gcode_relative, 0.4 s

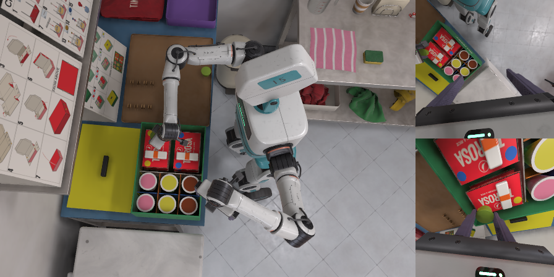R 506 -51 195, 26 -27 -93, 72 70 0, 50. L 337 330 494, 0 0 -100, -64 77 0, 128. Base. Camera 434 482 1836, -9 -28 -96, -98 22 3

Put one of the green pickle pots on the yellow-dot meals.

T1 G91 G1 X1.6 Y0.1 Z-28.4 A0.5 B-0.4 C-0.1 S46.9
